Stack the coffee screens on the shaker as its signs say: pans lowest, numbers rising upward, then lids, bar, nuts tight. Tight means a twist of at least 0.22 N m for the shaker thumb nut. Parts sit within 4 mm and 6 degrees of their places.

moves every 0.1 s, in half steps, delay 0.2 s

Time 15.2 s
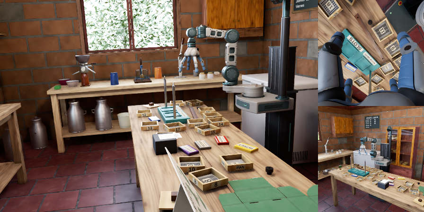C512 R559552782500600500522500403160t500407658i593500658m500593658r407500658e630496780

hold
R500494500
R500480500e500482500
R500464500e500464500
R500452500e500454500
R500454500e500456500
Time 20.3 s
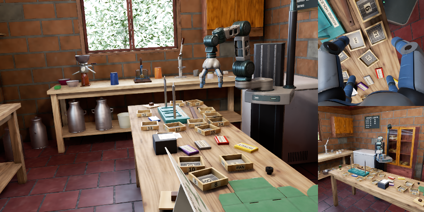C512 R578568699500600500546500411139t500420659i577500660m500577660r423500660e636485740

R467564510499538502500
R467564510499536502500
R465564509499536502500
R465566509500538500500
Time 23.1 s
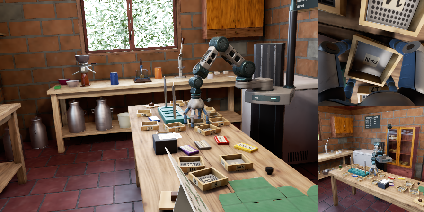C512 R555630706500600500457500410125t500429658i572500658m500573658r428500658e596507724

Rt500517500i476500500m500476500r524500500
Rt500517499i474500499m500474499r526500499
R500496500
R500492500t500516500m500475499
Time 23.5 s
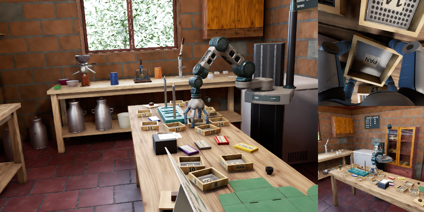C512 R555630706500600500457500410120t500431658i570500658m500570658r431500658e596507724

R500486500
R497472501500498500500
R497454503500496500500
R488440521500492500500
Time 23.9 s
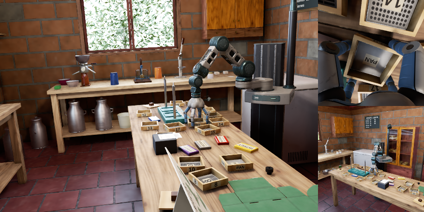C512 R555628706500600500457500410120t500431657i570500658m500570658r431500658e596507724

R478438547500488500500
R466448575500488500500
R461466595500490500500
R458480604
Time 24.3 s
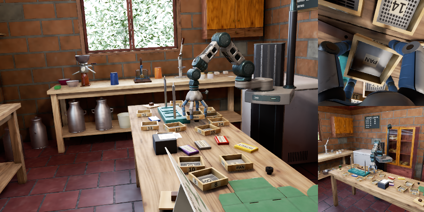C512 R552616713499600500463500407120t500431657i570500658m500570658r431500658e600501729

R455486607500498500500
R449490605500498500500
R442492601
R431492584
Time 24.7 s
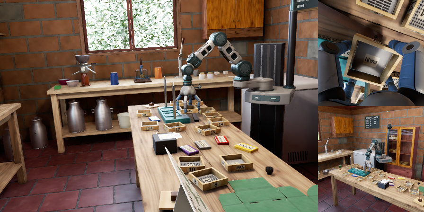C512 R543612735500600500467499406120t500431657i570500658m500570658r431500658e598500742

R413492563502498501500
R409498532502496501500
R419508496500494500500
R441518476499492502500
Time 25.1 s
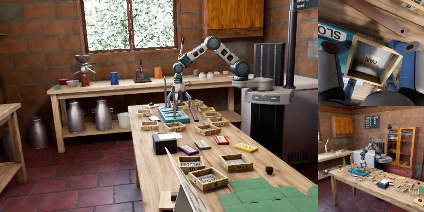C512 R528610751500600500469500405120t500431657i569500658m500570658r431500658e591506753

R465524478
R485522489501498503500
hold
R501502498
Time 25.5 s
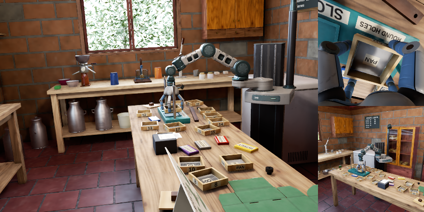C512 R517615748500600500473500404120t500431657i569500658m500570658r431500658e582517752

hold
hold
R500506500
R502514501
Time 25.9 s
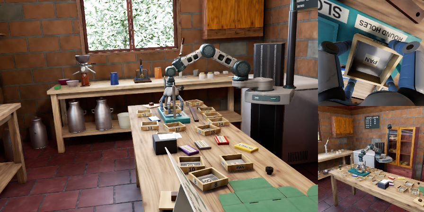C512 R517615748500600500473500404120t500431657i569500658m500570658r431500658e582518752

R502516501
R500512500
R500510500i475501499r525501499
R500510500i475501499r525501499
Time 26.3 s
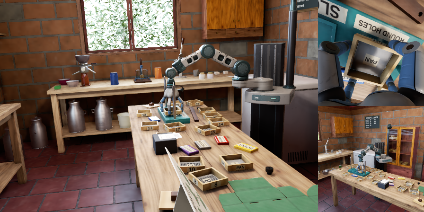C512 R517618748500600500473500404120t500431657i569500658m500570658r431500658e581519752

Ri475501499r524501499
Ri476501499r524501499
Ri476501499r524501499
Ri476501499r525501499
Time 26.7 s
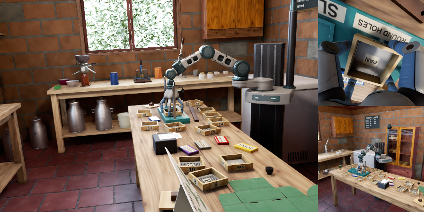C512 R517620748500600500473500404120t500431657i569500658m500570658r431500658e581520752

R501500498i475501499r524501499
Ri475502499r524502499
Ri476502499r524502499
Ri476502499r524502499
R501500498i476502499r524502499
Ri476502499r524502499
Ri476502499r524502499
Ri476502499r524502499
Ri476502499r524502499
Rt500508500i488501500m500488500r512501500
Rt500501500i501500500m500501500r501500500
Rt500498500i502500500m500502500r498500500
R500498500t500496500i504500500m500504500r496500500
R500494500t500489500i510500500m500510500r490500500
R500488500t500484500i515500500m500514500r485500500
R502476505t500489500i510500500m500510500r489500500
